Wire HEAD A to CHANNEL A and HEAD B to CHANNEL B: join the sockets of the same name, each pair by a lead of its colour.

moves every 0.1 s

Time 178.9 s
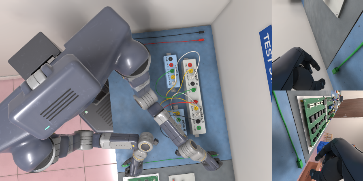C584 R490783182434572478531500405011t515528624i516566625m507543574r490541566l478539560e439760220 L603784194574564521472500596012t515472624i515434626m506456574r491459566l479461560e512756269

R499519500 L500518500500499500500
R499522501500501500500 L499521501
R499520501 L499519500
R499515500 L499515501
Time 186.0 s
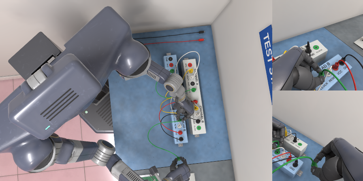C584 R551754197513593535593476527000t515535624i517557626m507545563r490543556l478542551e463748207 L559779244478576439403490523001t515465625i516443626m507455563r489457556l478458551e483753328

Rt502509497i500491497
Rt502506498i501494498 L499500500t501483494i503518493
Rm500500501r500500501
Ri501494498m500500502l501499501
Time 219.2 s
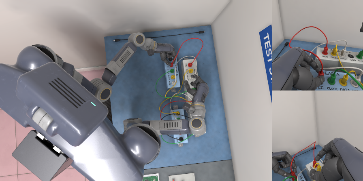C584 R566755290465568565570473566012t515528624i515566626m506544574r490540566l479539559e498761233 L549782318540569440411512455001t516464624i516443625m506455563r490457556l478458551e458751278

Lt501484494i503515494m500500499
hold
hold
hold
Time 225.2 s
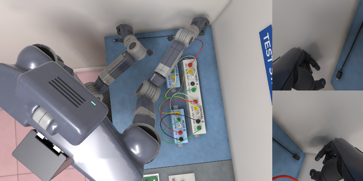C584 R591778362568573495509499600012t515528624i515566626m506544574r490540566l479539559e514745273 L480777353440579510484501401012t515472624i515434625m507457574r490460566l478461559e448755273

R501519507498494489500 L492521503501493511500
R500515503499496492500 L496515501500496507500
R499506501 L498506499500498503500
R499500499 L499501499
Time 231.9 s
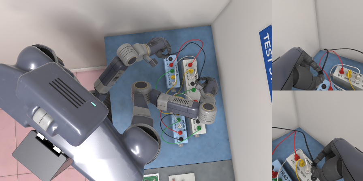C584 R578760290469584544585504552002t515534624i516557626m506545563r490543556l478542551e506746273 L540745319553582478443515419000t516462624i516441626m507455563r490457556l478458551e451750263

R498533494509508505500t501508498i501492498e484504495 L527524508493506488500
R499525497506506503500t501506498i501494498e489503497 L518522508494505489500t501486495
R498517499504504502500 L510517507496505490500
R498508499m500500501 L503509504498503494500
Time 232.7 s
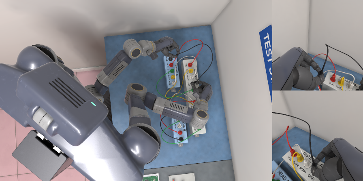C584 R578772288469577556590504544002t515534624i516557626m506544565r490542558l478541552e500747271 L550755322563569465439518423001t516463624i516441626m507455563r490457556l478458551e448754269

Li501508498m500501502l500501501
hold
hold
hold
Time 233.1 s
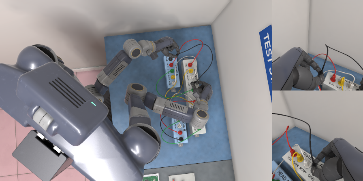C584 R578772288469577556590504544002t515534624i516557626m506544565r490542558l478541552e500747271 L550755322564569465439518423000t516463624i516441626m507456565r490458557l478459552e449754269

hold
hold
hold
hold
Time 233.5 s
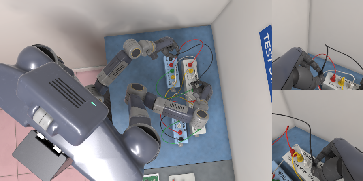C584 R578772288469577556590504544002t515534624i516557626m506544565r490542558l478541552e500747271 L550755322563569465439518423000t516463624i516441626m507456565r490458557l478459552e449754269

R499502500
R499505500t501508498i502491497
R499506500t501509498r500500499
R499506499m500500499
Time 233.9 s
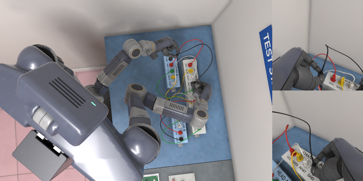C584 R578774289469577556590504544001t515534624i517557626m506544565r490542558l478541552e500747271 L550755322563569465439518423000t516463624i516441626m507456565r490458557l478459552e449754269

R498505499
R498504500
R499504500t500511497i501489496
Rt500513496i501487495m500500499r500501499l500501499
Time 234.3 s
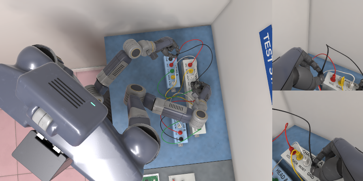C584 R577776288469577556590504544001t516534625i517556626m506544564r490542557l478541552e499748270 L550755322564569465439518423000t516463624i516441626m507456565r490458557l478459552e449754269

Rt500514496i502486495
Rt501516495i503484494
Rt501518494i503483493
Ri502482493
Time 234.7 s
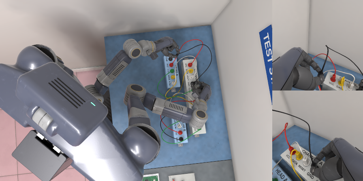C584 R578776288469577556590504544001t517534625i517556626m506545563r490543556l478542551e499748270 L550755322563569465439518423000t516463624i516441626m507456565r490458557l478459552e449754269

hold
hold
hold
R498503500t502528488i506473487
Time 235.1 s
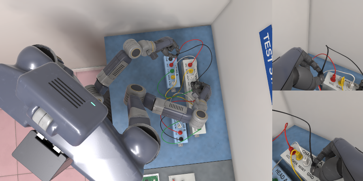C584 R578776288469577556590504544001t516534625i516555626m506544563r490543556l478542551e499748270 L550755322564569465439518423000t516463624i516441626m507456565r490458557l478459552e449754269

R498506500t504537481i508465479
R498509499t504538481i508464479
R498510499i508464478
R497510500
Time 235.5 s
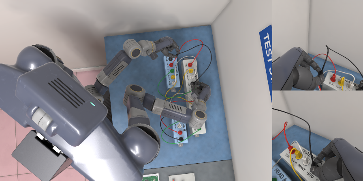C584 R578777288470576557590503544000t517535624i516555626m506544563r490543556l478542551e499748270 L550755322564569465439518423000t516463624i516441626m507456565r490458557l478459552e449754269

R496509500i508463478
R497509500
R498509500
hold
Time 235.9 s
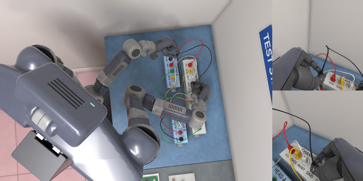C584 R578777288470576557590503544000t518536624i516556626m506544563r490543556l478542551e499748270 L549755322564569465439518423000t516463624i516441626m507456565r490458557l478459552e449754270

hold
R498506500i508464478m500501500 L499492502499502500500
R498504499t501527488i505473486m500500502r500499501l500499501 L498486504499504500500
R499500498t499508497i501493496m500500504r500498506l501499503 L497493507499504501500
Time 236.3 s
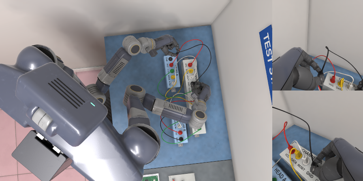C584 R578777288469576557590503544000t517535624i516556626m507545564r490543557l478542551e499748270 L549752323562569462436517425000t516463624i516441626m507456565r490458557l478459552e451753270

R499496497500499500500t498494500i499508500m500499509r500498508l501498507 L496505508499504501500
R500488495501498499500t498492500i499510500r500498507l501498506 L496513505499504500500
R501478493502497498500t498492500i499510500r500499505 L497517503500504500500
R500470493504495496500i499506500m500499503r500500502l500499502 L498519502500505500500
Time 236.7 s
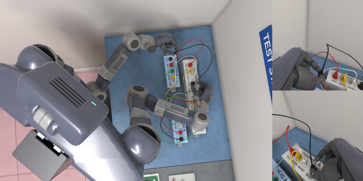C584 R578771286469576557588501547012t515528624i515566625m507544572r490540565l479539558e502749269 L548758326559569458431516429000t516463624i516441626m507456565r490458557l478459552e451754274

R499464495505494495500t499499500i499502500m500500502r500500501l500500502e518497504 L498519501499505501500
R497459498505493495500i500499500e519494507 L499519502499504501500
R493458503506492495500t500501500i500499500e516493507 L499519501499504500500t500492497r500500501
R485465511506492495500e503493508 L498519501499504500500
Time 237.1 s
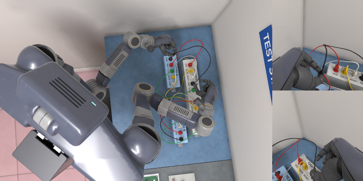C584 R576753287468574560582489556012t515528624i515566625m507544574r490540566l479539560e509747271 L548767326555569453426514434000t516463624i516441626m507456565r490458558l478459552e451755276

R478474520507493495500 L498519501500504501500
R474491525507493496500 L499519501500504501500
R475507525506492496500 L499519500499504500500
R483515517506492496500 L499517500499504500500
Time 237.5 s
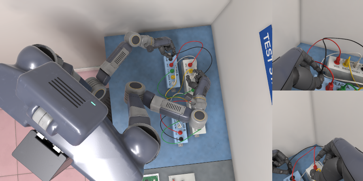C584 R566751297466570563574478564012t515528624i515566625m507544574r490540566l479539560e499746273 L547776326551569448422512439000t515463624i516441626m507456565r490458558l478459552e451755279

R491515509506493496500 L500514500500504501500e507498503
R496510503504496498500 L500508500e506498501
hold
hold
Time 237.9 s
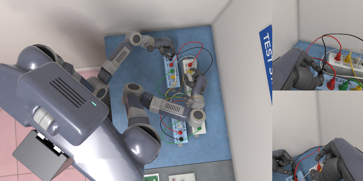C584 R565755299465568564570473566012t515528624i515566625m507544574r490540566l479539560e496747271 L548779327549569447420512441000t515463624i516441626m507456565r490458558l478459552e452755280

hold
R499499500
hold
L499500499i501509497
L499502498t501491498r499500499
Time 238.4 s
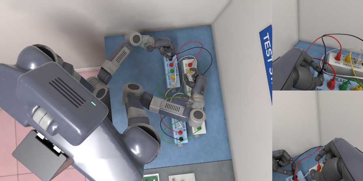C584 R565755299465568564570474566012t515528624i515566625m507544574r490540566l479539560e497747271 L548779327549569447420512441000t515463624i516441626m507456565r490458558l478459552e452755280

L498504497
L498505497m500500499
L499505499
L499504499
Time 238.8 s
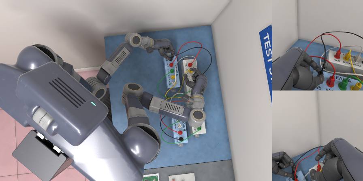C584 R565755299465568564570473566012t515528624i515566625m507544574r490540566l479539560e497747271 L547781326549569447420512441000t516463625i516441626m507456564r490458557l478459552e451755280

L499504499
L499504499t500489496i502511496r500499499l500499499
Lt500487496i502513496m500499499
Lt500486495i502514495
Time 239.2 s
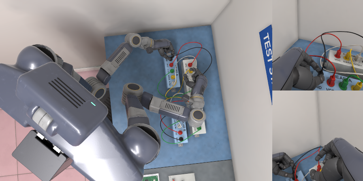C584 R565755299465568564570473566012t515528624i515566625m507544574r490540566l479539560e497747271 L547782326550569447420512441000t516463624i516441626m507455564r490457557l478458551e451755280

Lt500485494i503516494
Lt501480492i504522491l501500500
L498505499t502469485i506532484m500501501
L498508499t503464481i507536480
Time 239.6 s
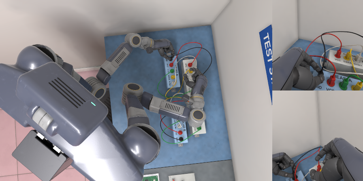C584 R565755299465568564570474566012t515528624i515566625m507544574r490540566l479539560e497747271 L547782326550569447420512441000t517462624i516441626m507455563r490457556l478458551e451755280

L498511499m499500500
L497513499i507537479
L497512498
L497512497
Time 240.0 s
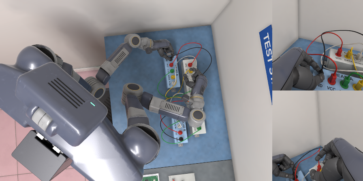C584 R564755299465568564570473566012t515528624i515566625m507544574r490540566l479539560e497747271 L547784326551568447421513440000t518461624i516441626m506455563r490457556l478458551e450756280

L497512497
L498512498500501502500
hold
hold
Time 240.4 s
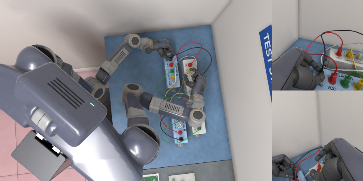C584 R564755299465568564570473566012t515528624i515566625m507544574r490540566l479539560e497747271 L547784326551568447421513441000t519460623i516441626m506455563r490457556l478458551e450756280

R499496492498500496500 L498508498t501474488i505530486
R498492482495500492500 L497506498t500491497i501511497
R496491472494500491500e501513480 L496503499t500501500i500499500
R495491464494500491500e502521466 L495498500501501502500t500502500i500498500
